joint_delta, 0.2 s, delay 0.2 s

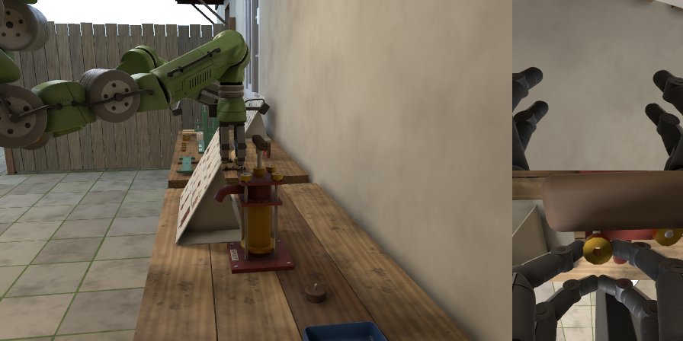R joints -25 16 69 27 121 147 -116, 547 22 249, 0 0 -100, -14 -99 0, 19, tips 18 -17 146, 18 18 146, -18 5 142, -18 -5 142. L joints -6 -45 79 93 3 -75 -53, 576 216 369, 89 19 -41, -20 98 0, 102, tips 19 59 146, 18 -59 147, -18 -59 147, -18 58 147. Torso joints 792. Base. Camera 323 -951 482, 27 93 -25, 96 -28 0

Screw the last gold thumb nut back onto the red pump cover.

R504517475503511486507485t500522489i500468484m500482490r500519489 L500500500501500500500501t500500500i500500500m500500500r500500500 B500500500
